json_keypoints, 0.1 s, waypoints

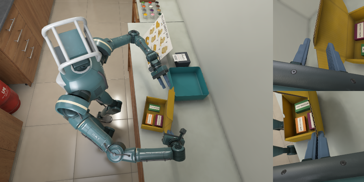R 594 -182 182, -11 67 -74, 99 2 -13, 2. L 528 92 259, 62 -69 -37, -52 -1 -85, 36. Base. Camera 398 -492 1142, -5 49 -87, 98 20 6
{"right": {"points": [606.7, -261.8, 270.5, 583.3, -181.7, 183.5, 604.9, -181.4, 180.8]}, "left": {"points": [454.1, 175.5, 303.5, 513.6, 92.3, 234.7, 542.9, 92.6, 282.5]}, "base": [0.0, 0.0, 0.000]}

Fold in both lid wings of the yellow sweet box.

{"right": {"points": [606.4, -261.8, 271.0, 583.7, -182.3, 183.5, 603.5, -181.9, 181.0]}, "left": {"points": [515.2, 238.7, 330.4, 525.3, 157.1, 238.5, 576.7, 157.4, 261.1]}, "base": [0.2, 0.0, 0.000]}
